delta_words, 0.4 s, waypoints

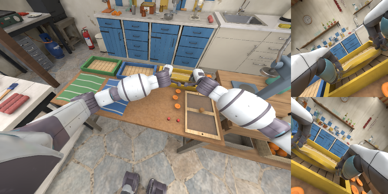R 356 536 540, 11 91 41, 24 -42 87, 0, tips 21 48 154, 32 62 155, 5 60 154. L 171 539 586, 11 91 40, -24 42 -88, 0, tips 21 -53 151, 31 -70 154, 6 -69 151. Base. Head 15 54. Camera 596, 0 81 58, 100 0 0

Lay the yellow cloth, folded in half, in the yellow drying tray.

R right 0 open 24t500485499i500520500m500519500 L right 0 open 26t500520503i498487501m500486503 B500500500
